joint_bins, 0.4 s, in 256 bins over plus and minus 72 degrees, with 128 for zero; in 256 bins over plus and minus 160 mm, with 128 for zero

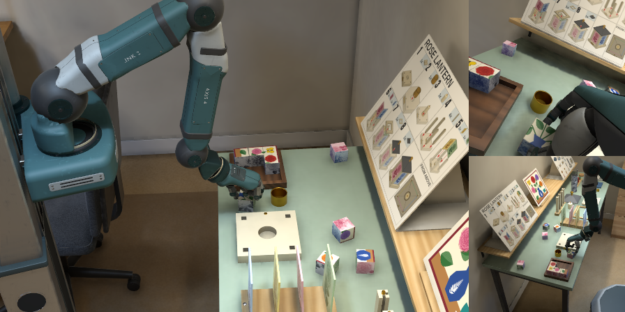R joints 3 57 136 -54 28, 457 11 39, 13 28 -95, 91 -41 0, 23, tips 16 19 124, 15 71 125, 7 43 69. Torso joints 752. Base. Camera 107 -1202 1129, 20 77 -60, 96 -29 -4

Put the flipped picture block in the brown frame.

125 120 131 133 128 21 128 128 128 128 128 128 128 128 128 128 128 128 128
